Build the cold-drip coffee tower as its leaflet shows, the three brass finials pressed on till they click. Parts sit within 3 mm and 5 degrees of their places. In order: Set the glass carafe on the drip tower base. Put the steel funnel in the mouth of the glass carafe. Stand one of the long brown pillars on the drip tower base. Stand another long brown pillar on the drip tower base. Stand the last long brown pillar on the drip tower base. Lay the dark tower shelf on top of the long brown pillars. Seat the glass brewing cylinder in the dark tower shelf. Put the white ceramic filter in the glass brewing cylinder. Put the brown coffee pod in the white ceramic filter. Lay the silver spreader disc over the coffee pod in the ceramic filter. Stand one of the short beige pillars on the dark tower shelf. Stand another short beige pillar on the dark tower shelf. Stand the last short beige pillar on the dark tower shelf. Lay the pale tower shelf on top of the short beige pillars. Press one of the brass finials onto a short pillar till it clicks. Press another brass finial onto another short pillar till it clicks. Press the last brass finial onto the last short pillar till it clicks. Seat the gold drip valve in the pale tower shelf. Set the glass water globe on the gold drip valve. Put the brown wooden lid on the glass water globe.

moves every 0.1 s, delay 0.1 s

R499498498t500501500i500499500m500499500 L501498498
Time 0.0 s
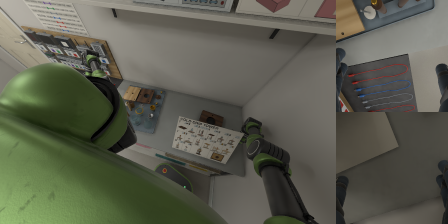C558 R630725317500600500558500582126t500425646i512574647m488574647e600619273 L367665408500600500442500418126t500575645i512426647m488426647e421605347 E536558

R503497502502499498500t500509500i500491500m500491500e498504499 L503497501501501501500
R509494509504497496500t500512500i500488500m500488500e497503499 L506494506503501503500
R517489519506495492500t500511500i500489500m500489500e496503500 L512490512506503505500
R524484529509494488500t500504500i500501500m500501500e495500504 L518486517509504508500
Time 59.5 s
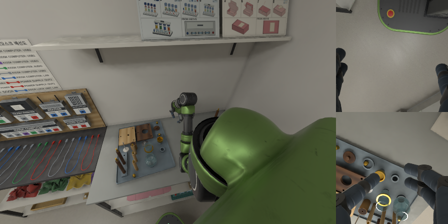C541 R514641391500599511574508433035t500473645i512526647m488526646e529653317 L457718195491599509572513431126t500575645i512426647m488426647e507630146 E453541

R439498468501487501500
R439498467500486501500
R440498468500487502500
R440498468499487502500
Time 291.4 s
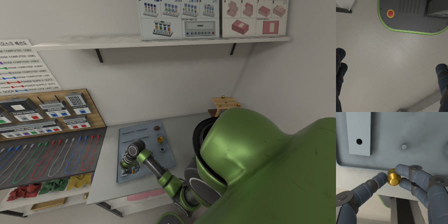C541 R446688326500600501589500545013t500485645i512513646m488517647e525662282 L457719195491599509572513431126t500575645i512426647m488426647e507630146 E453541

R523448528500515499500i500497499
R529455535500517499500
R533463541500517499500t500505498m500493498
R536470545500517500500
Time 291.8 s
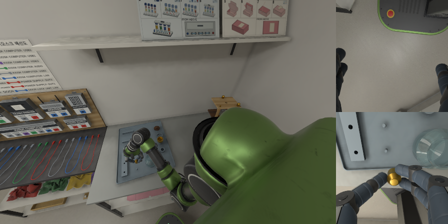C541 R455672338500600500596500527013t500485645i512513646m488517647e522661288 L457719195491599509572513431126t500575645i512426647m488426647e507630146 E453541

R539476547501517500500
R540479548502518501500
R540480547504518502500
R540480547504518502500
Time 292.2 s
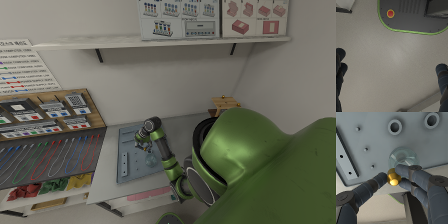C541 R469664354498600502600502506012t500485645i512513646m488517647e522660294 L457719195491599509572513431126t500575645i512426647m488426647e507630146 E453541

R540480547505517502500
R541479547504517502500
R542479545504517501500
R543479544504518501500
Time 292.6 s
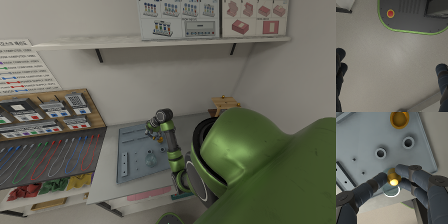C541 R483657371496600507599505485012t500485645i512513646m488517647e523658302 L457719195491599509572513431126t500575645i512426647m488426647e507630146 E453541

R545479541504518500500
R547479539503518500500
R549478537503517500500t500504499i500498499m500494498
R550478535503517501500
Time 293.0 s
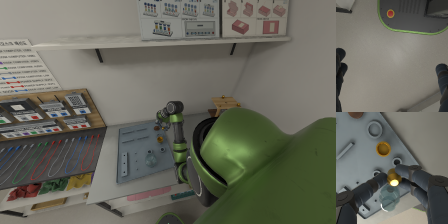C541 R500649385497599511593507464012t500486645i512513646m488516647e527655311 L457719195491599509572513431126t500575645i512426647m488426647e507630146 E453541

R552478532502517500500m500495498
R553478530502518500500t500503499i500499500
R554478527502518500500t500504499
R556478525502518500500
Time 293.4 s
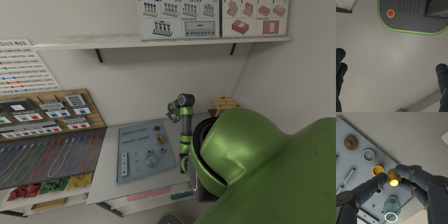C541 R519642396499599514583508445012t500485645i512513646m488516646e533651320 L457719195491599509572513431126t500575645i512426647m488426647e507630146 E453541

R557478522502517500500m500496498
R558478519501517500500i500498499m500495498
R558479517501517500500t500504498
R559478514501518500500
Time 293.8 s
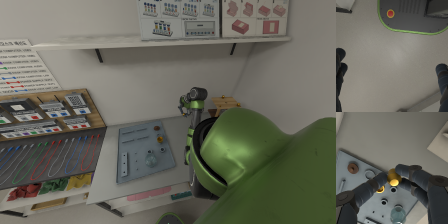C541 R539635404501599515570510429012t500486645i512513646m488516646e541646327 L457719195491599509572513431126t500575645i512426647m488426647e507630146 E453541

R560479512501518500500
R561479510500518500500
R561479510499517500500t500503500i500499500m500496499
R561478509498517500500
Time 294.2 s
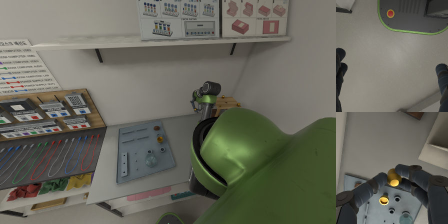C541 R561628408504599514553510416012t500486645i512513646m488516646e551640333 L457719195491599509572513431126t500575645i512426647m488426647e507630146 E453541

R561478509497517501500t500503499m500495498
R561479509496518501500i500498499
R561479509494518502500
R558480509493517502500t500504498
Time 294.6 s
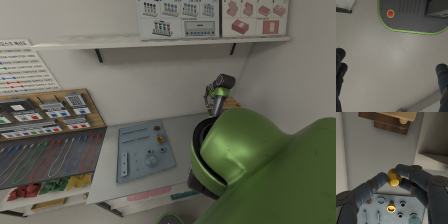C541 R582621412504600508533506406012t500485645i512513646m488516646e562631339 L457719195491599509572513431126t500575645i512426647m488426647e507630146 E453541

R553481508493515503500t500505498i500498499
R545486507494513502500m500495498
R536494505495511502500
R524503503497508501500m500494498
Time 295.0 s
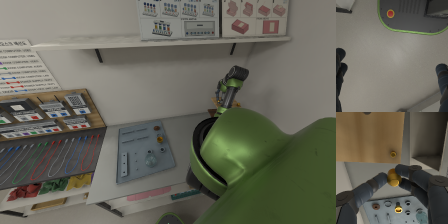C541 R600616414501600499517499401012t500486645i512513646m488516646e571620344 L457719195491599509572513431126t500575645i512426647m488426647e507630146 E453541

R513512501t500504499m500495499
R505513500t500503499i500499500m500496499
R501510499
hold
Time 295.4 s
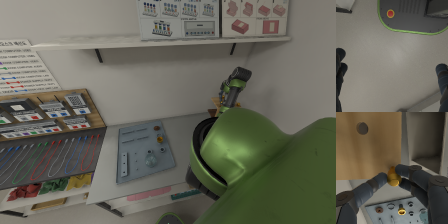C541 R603620414500600498513498401012t500485645i512513646m488516646e572620343 L457719195491599509572513431126t500575645i512426647m488426647e507630146 E453541

hold
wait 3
R498499499
hold
R498498498
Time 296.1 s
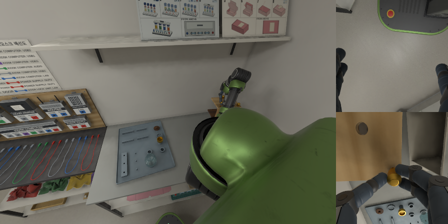C541 R603620415501600498513498401012t500485645i512513646m488516646e572621342 L457719195491599509572513431126t500575645i512426647m488426647e507630146 E453541

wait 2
R499499499
hold
R499500500
R499502500499500502500
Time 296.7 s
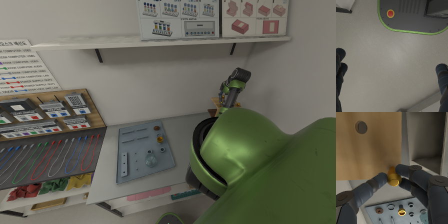C541 R603620414501600498513498401012t500485645i512513646m488516646e572621342 L457719195491599509572513431126t500575645i512426647m488426647e507630146 E453541

R499504500
R500504500499500502500
R500504500
R499503499
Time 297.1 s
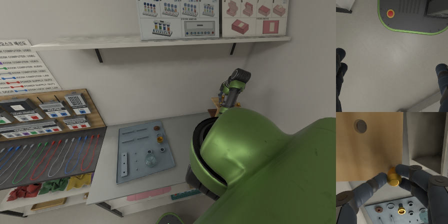C541 R603622415498600497513497401012t500485645i512513646m488516646e572621342 L457719195491599509572513431126t500575645i512426647m488426647e507630146 E453541

R499503499
R499503499
R499503499
R499503499
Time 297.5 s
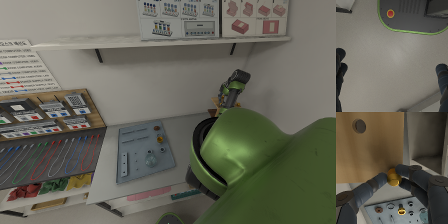C541 R603623415498600497513497401012t500485645i512513646m488516646e572622342 L457719195491599509572513431126t500575645i512426647m488426647e507630146 E453541

R499503499
hold
hold
hold
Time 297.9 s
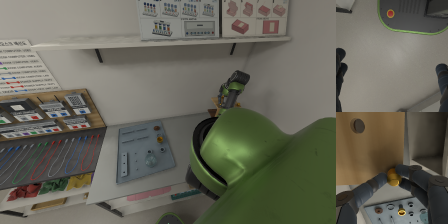C541 R603624415498600497513497401012t500485645i512513646m488516646e571622342 L457719195491599509572513431126t500575645i512426647m488426647e507630146 E453541

R500500499t500504499i500497499m500494498
R500502499t500508497i500494498m500491497
R499505499t500511496i500492497m500489496
R499507499
R499508499t500512495i500492497m500488495
R500508499t500513494i500491496m500487495
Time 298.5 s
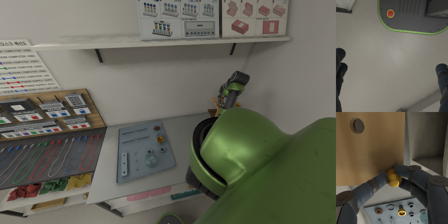C541 R603625415498600497513497401010t500487645i512512645m488515646e571623341 L457719195491599509572513431126t500575645i512426647m488426647e507630146 E453541

R500509499t500515493i500490496m500486494
R500509499t500515493
R499509499t500515494i500489496m500484494
R499509499t500516493i500488495m500483493
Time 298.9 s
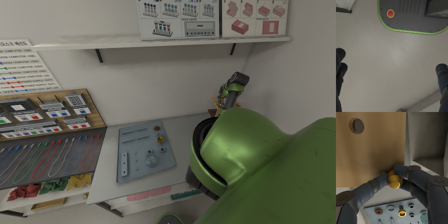C541 R603626415498600497513498401007t500488643i512511645m488515645e571623341 L457719195491599509572513431126t500575645i512426647m488426647e507630146 E453541

R499510499t500517493i500487495m500482493
R499510499
hold
Rt500518491m500484494
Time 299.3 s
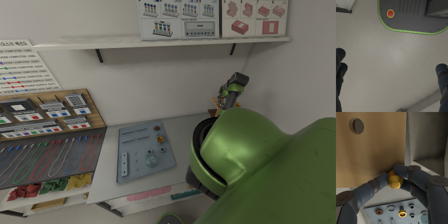C541 R603626416499600498513498401007t500489643i512511645m488515645e571624341 L457719195491599509572513431126t500575645i512426647m488426647e507630146 E453541

R500511499
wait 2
R500502500t500519491i500486494m500483494
R499503499t500514494i500489496m500487496
R499502499t500505498i500496499m500495499
R499501498t500499500i500501500m500500499
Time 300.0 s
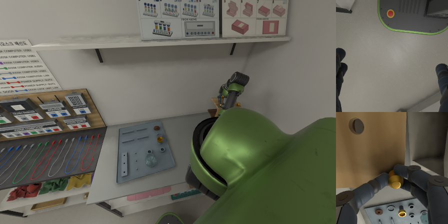C541 R603626415498600497513497401008t500489643i512511645m488515646e571623341 L457719195491599509572513431126t500575645i512426647m488426647e507630146 E453541

R499500498t500498500i500502500m500502500
R499499499t500497500i500503500m500503500
R499490499t500496500i500504500m500504500
R499479499t500493501i500508500m500505500
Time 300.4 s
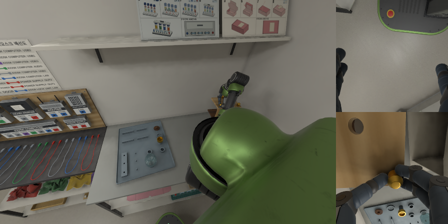C541 R603626415498600496513497401014t500485643i512514645m488519646e571623341 L457718195491599509572513431126t500575645i512426647m488426647e507630146 E453541

R496465498t500493502i500509501m500505501
R492459497501499499500t500492502i500508501m500506501
R483463495506497497500t500486502i500513502m500513501
R473474493510495495500t500479501i500519501m500520500
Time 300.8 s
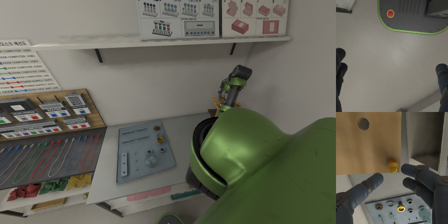C541 R600613414500600499515499401032t500476645i512524646m488526647e572618344 L457719194491599509572513431126t500575645i512426647m488426647e507630146 E453541

R464491490511494495500i500517500m500515500
R458506489508493497500
R454519489504493499500m500503500
R450527489501492500500i500502500
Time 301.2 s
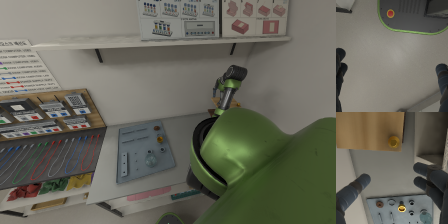C541 R587613411504599510522509403065t500458646i512540646m488540647e565627341 L457719195491599509572513431126t500575645i512426647m488426647e507630146 E453541

R447531488500491500500
R445533487499491500500
R444533487497491501500
R444533487495491502500
